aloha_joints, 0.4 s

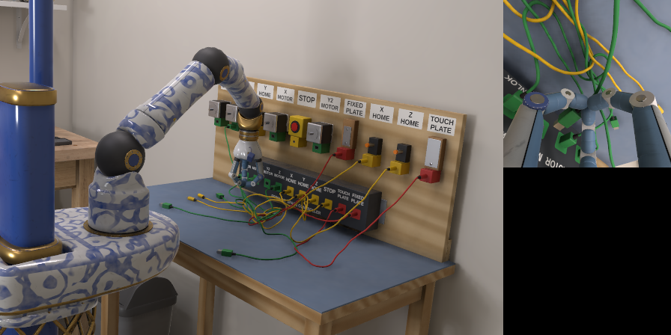R joints -3 48 23 76 -19 59 -86, 604 166 77, 2 2 -100, -41 91 0, 0, tips 0 -7 133, 8 4 130, -6 6 133. Torso joints 576. Base. Camera -689 -1252 582, 66 71 -23, 74 -67 7
[-0.056, 0.834, 0.396, 1.319, -0.332, 1.025, -1.495, 0.00, 0.000, -0.007, 0.133, 0.008, 0.004, 0.130, -0.006, 0.006, 0.133, 0.576, 0.000, 0.000, 0.000]

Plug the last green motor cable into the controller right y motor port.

[-0.068, 0.917, 0.385, 1.209, -0.346, 1.043, -1.518, 0.00, 0.000, 0.000, 0.128, 0.005, 0.002, 0.128, 0.003, -0.002, 0.126, 0.576, 0.000, 0.000, 0.000]
